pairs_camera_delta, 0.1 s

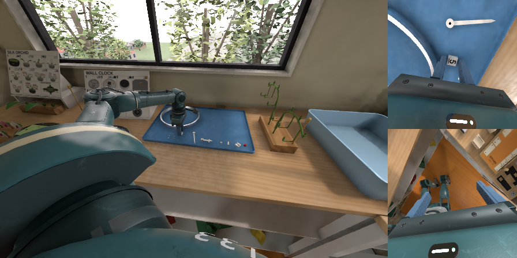R 447 119 -9, 0 79 62, 71 44 -56, 110. L -75 13 743, 0 79 62, -22 60 -77, 30. Base. Head 45 38. Camera 492, 0 -79 -62

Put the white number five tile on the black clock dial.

L: position x=+0 y=+3 z=+3 | base forward=+0 left=+0 turn_left=+0.0
